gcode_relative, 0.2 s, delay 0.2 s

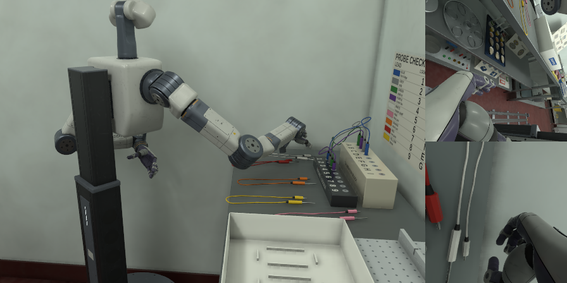R 729 -366 61, 77 -28 -58, 34 94 0, 11, tips 18 29 107, 17 65 108, 6 43 74, -10 40 66, -21 39 59. L 99 27 15, -83 -56 -3, -51 73 46, 96, tips 15 12 123, 21 -106 124, 4 -106 125, -13 -107 122, -28 -104 102. Base. Camera -656 -1246 591, 64 70 -31, 74 -67 1

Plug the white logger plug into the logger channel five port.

T1 G91 G1 X1.3 Y-0.3 Z-2.5 A0.0 B0.0 C0.0 S12.5
T1 M100 (thumb) -0.5 -1.4 0.5
T1 M100 (index) 0.1 2.3 0.0
